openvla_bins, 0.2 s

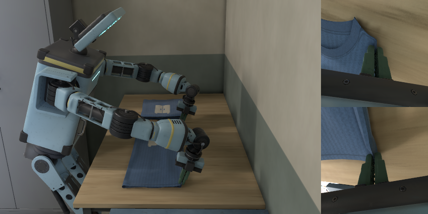R 90 311 1471, -31 89 34, 95 31 5, 4. L 123 92 2078, -31 89 33, 95 30 6, 4. Base. Camera 831, -3 -94 -34

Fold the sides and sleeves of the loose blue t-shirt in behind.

130 130 129 128 128 128 2 131 131 129 128 127 130 6 128 128 128
